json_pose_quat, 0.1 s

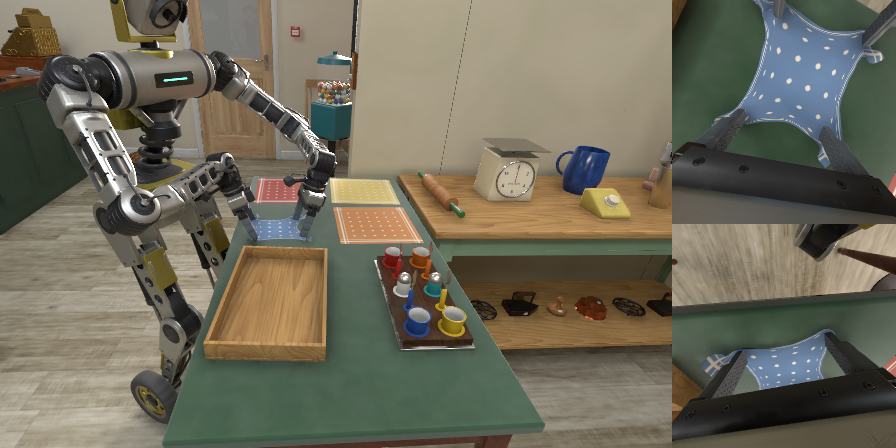R 262 71 16, 27 23 -94, -66 75 0, 108. L 382 151 16, -23 -22 -95, -68 73 0, 104. Base. Camera 909 -700 543, -38 80 -46, 89 45 4
{"right": {"position": [0.262, 0.071, 0.016], "rotation": [0.168, -0.345, 0.921, 0.063], "gripper": 0.108}, "left": {"position": [0.382, 0.151, 0.016], "rotation": [0.151, 0.362, -0.918, 0.060], "gripper": 0.104}, "base": [0.000, 0.000, 0.000]}

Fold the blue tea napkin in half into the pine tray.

{"right": {"position": [0.271, 0.078, 0.020], "rotation": [0.147, -0.346, 0.925, 0.055], "gripper": 0.109}, "left": {"position": [0.378, 0.156, 0.009], "rotation": [0.143, 0.362, -0.919, 0.056], "gripper": 0.102}}
